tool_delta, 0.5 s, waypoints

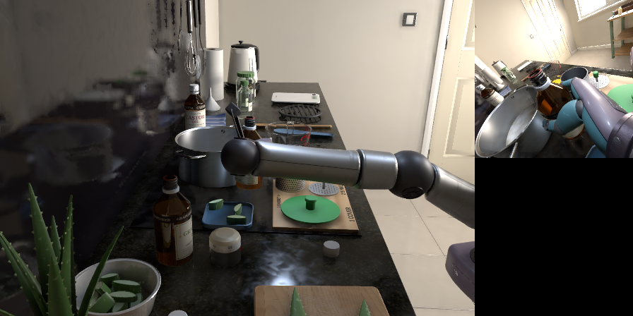R 20 405 1069, -39 45 80, 89 -3 45, 55, tips 15 13 124, 21 82 125, 4 84 126, -13 87 122, -27 87 110. Base. Camera 520, 0 37 93, 100 0 0

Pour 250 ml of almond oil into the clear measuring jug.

R470498513498501499485t503538490i500485499m500484497r500495500l500501500
